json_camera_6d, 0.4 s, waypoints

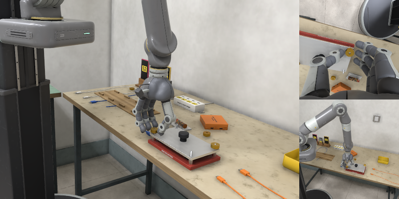R 19 92 1033, -5 95 30, -73 -24 64, 32, tips 0 -27 175, 30 26 177, 0 29 178, -30 26 177. Base. Camera 458, 5 -95 -30
{"arm": {"position": [0.019, 0.092, 1.033], "rotation": [-0.680, 0.183, -0.710, -0.731, -0.240, 0.639], "gripper": 0.032, "thumb": [0.000, -0.027, 0.175], "index": [0.030, 0.026, 0.177], "middle": [0.000, 0.029, 0.178], "ring": [-0.030, 0.026, 0.177]}, "base": [0.000, 0.000, 0.000]}

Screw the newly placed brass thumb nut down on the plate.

{"arm": {"position": [0.019, 0.092, 1.033], "rotation": [-0.680, 0.183, -0.710, -0.731, -0.240, 0.639], "gripper": 0.012, "thumb": [0.000, -0.018, 0.175], "index": [0.030, 0.016, 0.178], "middle": [0.000, 0.016, 0.178], "ring": [-0.030, 0.016, 0.178]}, "base": [0.000, 0.000, 0.000]}
